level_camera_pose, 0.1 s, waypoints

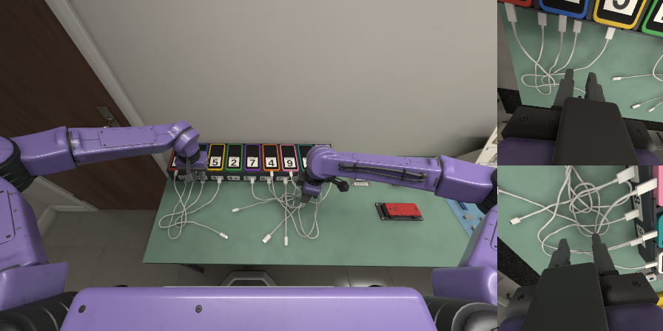R 205 622 304, 1 100 0, 26 0 97, 37. L -183 586 357, 0 100 -1, 100 0 -1, 22. Base. Head 0 55. Camera 1538, 0 82 57, 100 0 0
R551655326501600500526500597037 L454647339500600499600500499022 B500500500 E500500

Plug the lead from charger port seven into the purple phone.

R547656318501600500486500599037 E501500
